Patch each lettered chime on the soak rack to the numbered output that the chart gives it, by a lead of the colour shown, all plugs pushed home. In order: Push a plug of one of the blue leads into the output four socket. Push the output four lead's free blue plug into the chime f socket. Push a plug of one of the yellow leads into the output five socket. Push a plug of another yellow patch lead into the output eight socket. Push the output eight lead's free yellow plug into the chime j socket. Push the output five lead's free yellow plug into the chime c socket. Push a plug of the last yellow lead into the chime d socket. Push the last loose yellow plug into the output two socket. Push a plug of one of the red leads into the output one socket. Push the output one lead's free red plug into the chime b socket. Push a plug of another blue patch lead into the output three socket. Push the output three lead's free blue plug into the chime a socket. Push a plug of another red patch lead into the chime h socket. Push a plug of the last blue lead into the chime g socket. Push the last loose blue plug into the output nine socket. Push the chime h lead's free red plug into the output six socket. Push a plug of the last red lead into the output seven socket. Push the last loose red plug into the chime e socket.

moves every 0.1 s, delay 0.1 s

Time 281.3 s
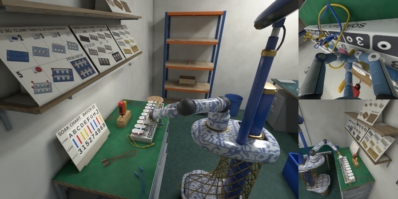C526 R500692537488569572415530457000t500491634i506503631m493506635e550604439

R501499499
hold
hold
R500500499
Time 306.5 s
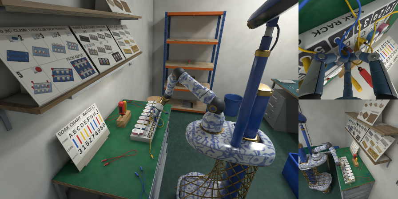C526 R504691553438569462442428463001t500492630i508503634m492503634e553584527

R502506501
R501507501t500503498
R500508500
R500508500
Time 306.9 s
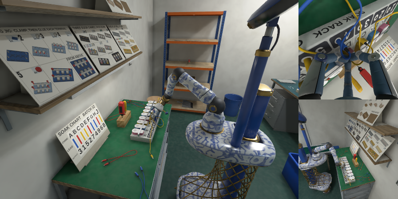C526 R504692553438569462442427463001t500493630i508504634m492504634e553585528

hold
hold
R501503501
R501501501
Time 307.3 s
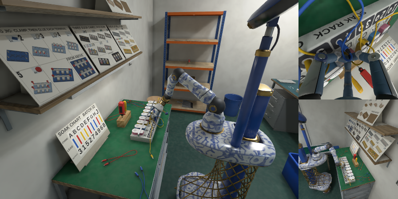C526 R504693553438569462442427463001t500493630i508504634m492504634e553585528

R501500501
hold
R501500500
hold
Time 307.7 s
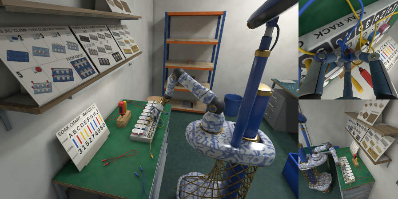C526 R504692553438569462442428463001t500492630i508503634m492503634e553584528

R501500501
hold
Rm513494490
hold
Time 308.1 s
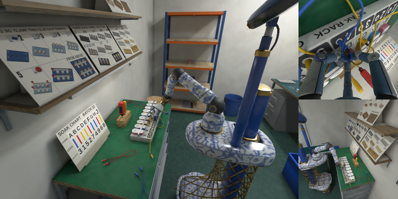C526 R504692553438569463442428463001t500492630i508503634m492503634e553584528

hold
R500501500
R499502500
R499504500
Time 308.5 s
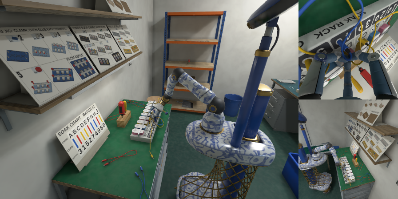C526 R504692553438569463442428463001t500492630i508503634m492503634e553584528

R499505500
R500506500
R500507500
hold
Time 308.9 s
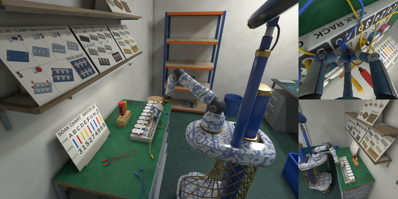C526 R504693553438569463442427463001t500493630i508504634m492503634e553585528

Rt500503498
R499505500
R500503500e496502497
R500501500
R500501500
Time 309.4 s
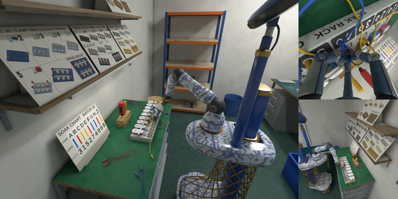C526 R504693553438569463442428463001t500493630i508504634m492504634e552585527

hold
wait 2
Rt500502499i488495492m512495492
Rt500497500i496499495m504499495
Rt500491502i504504498m496504498
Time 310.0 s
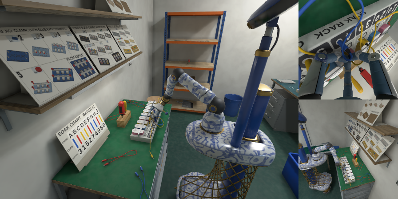C526 R504693553438569463442428463001t500493630i508503634m492503634e552585527

Rt500490502i507506498m493506498
Rt500492502i508506499m492506499
Rm495504501
Ri502501501m498501501
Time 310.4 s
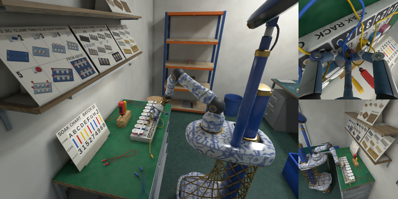C526 R504693553438569463441428463018t500483632i515509632m485508632e552585527

hold
R503495501t500498501
R509487504
R513475501
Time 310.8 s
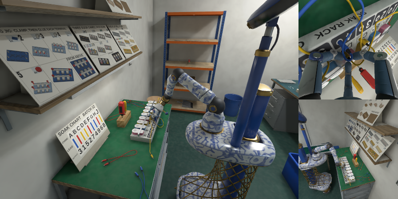C526 R505692554438569463441428463020t500482633i516509633m484509633e553583527

R513462493501499498500t500501500
R508457480501497495500t500501500
R501460467501494492500
R495468458502493490500
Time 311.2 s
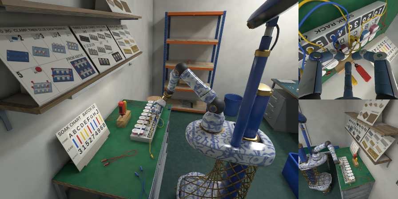C526 R509677549442572463439431461020t500482633i516509633m484509633e557568517

R493476452502492489500e500473456
R492482448501491488500e498479457
R490487447501491487500e498484460
R490491447501491487500e499488463
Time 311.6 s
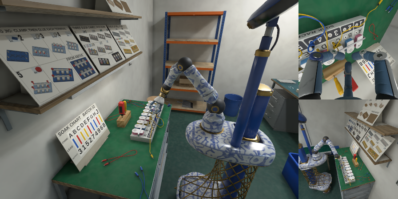C526 R506667526461582459433444451020t500482633i516509633m484509633e557559500

R490494446501491488500e498493466
R491497446500490488500e496496469
R491500446500490488500e493500472
R491503446499491488500e490504474
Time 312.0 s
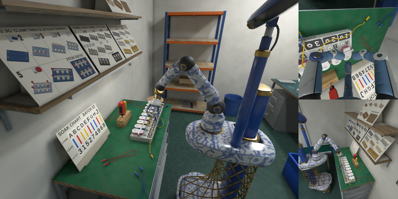C526 R504666507478587456432455443020t500482633i516509633m484509633e556556486

R490506447499491488500e487507475
R491509447499491488500e485511476
R491513448499491489500e482516477
R491519450498492489500
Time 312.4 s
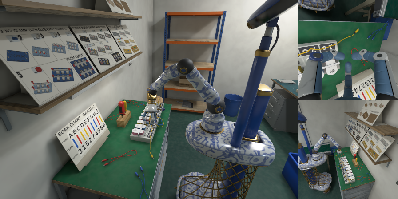C526 R500669482502589454433467433020t500482633i516509633m484509633e550561476

R491525453497492489500
R493530459498493491500
R495534467498495494500
R497532477499497497500
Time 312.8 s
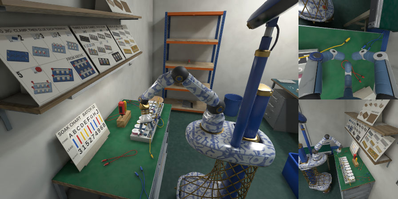C526 R497681464519586453436474428020t500482633i516509633m484509633e540572470

R498526487499499499500
R499517494e493511496
R499509498
hold
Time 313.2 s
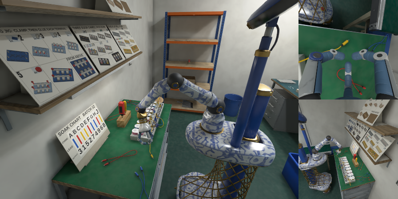C526 R497689461520586452437475427020t500482633i516509633m484509633e537578468

R500501501
hold
hold
hold
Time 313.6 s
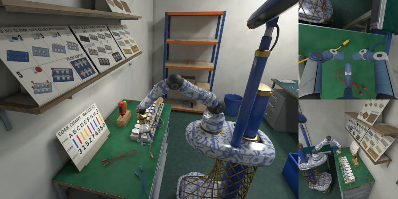C526 R497690461520586452437474427020t500482633i516509633m484509633e537578468

R506510496
R511522492500499500500
R514528490
R513528490500499500500
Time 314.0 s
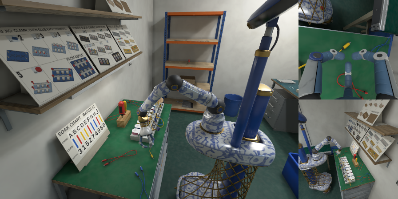C526 R500697458520586453437474427020t500482633i516509633m484509633e535580468

R509524493
R505520497e494513496
R502515499e495511497
R501512500
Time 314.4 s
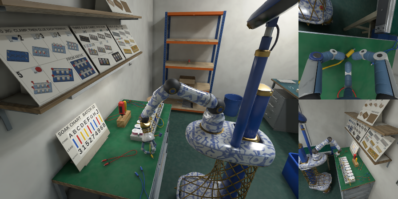C526 R503706456521586453438474426020t500482633i516509633m484509633e533586466

R500510500
R500509500
R500506500
hold
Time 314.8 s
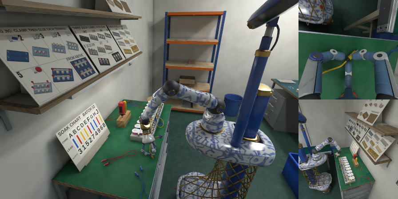C526 R503708456520586453437475426019t500483632i516509633m485510632e532587467

R499506499500499500500t500498501
hold
hold
R500505500
